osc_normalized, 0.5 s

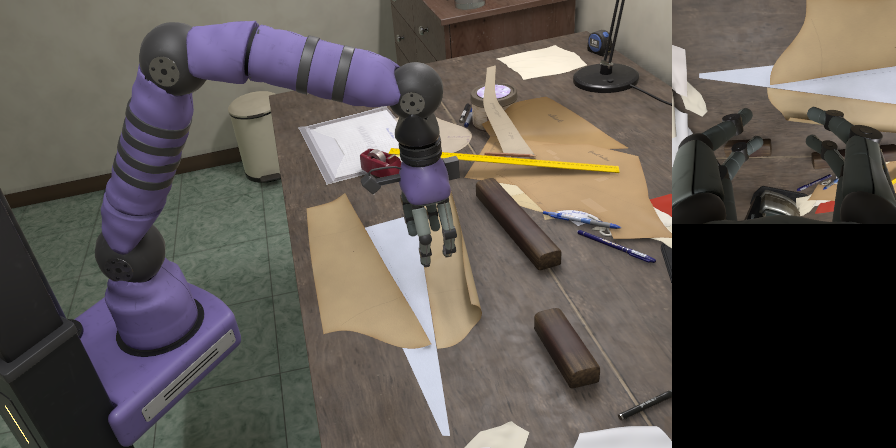R 304 -444 198, 3 1 -100, 70 71 3, 61, tips 18 -43 147, 18 34 146, -18 34 146, -18 -34 146. Camera -413 -919 822, 61 57 -55, 59 -79 -15

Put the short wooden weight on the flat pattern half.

[0.065, -0.273, -0.107, -0.010, -0.026, -0.543, -0.07, 0.000, -0.052, 0.006, 0.000, 0.150, 0.024, 0.000, 0.150, 0.024, 0.000, -0.150, 0.024]
